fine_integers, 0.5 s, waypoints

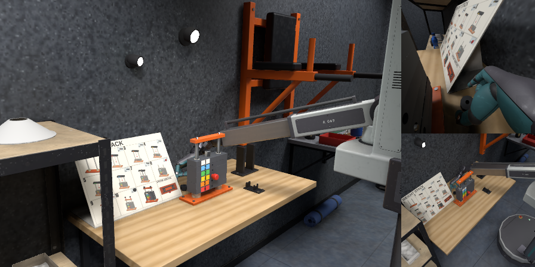R 678 489 49, -49 30 -82, 52 85 1, 37, tips 15 9 122, 15 86 123, 6 36 87, -9 32 79, -18 32 70. Base. Camera -500 1325 586, 77 -60 -21, -61 -79 2
67807,48883,4926,-6870,-24488,-2263,3730,1462,874,12215,1517,8601,12267,641,3606,8708,-895,3170,7860,-1812,3216,7016,0,0,0

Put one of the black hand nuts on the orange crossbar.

68165,48658,2588,-6937,-24450,-2292,2880,1562,1274,12215,1526,7642,12281,638,3601,8710,-908,3060,7756,-1782,3212,7124,9,-15,0
